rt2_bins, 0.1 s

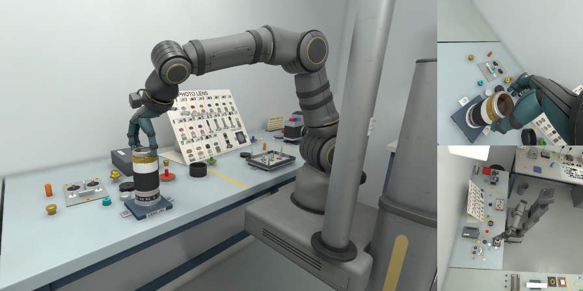R 294 412 153, -1 -2 -100, 99 14 -1, 63, tips 13 1 104, 21 77 105, 6 76 105. Base. Camera -224 624 314, 73 -63 -27, -65 -76 2

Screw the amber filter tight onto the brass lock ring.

0 128 128 128 128 129 164 53 128 128 128 128 128 128 128 128 128 128 128 128
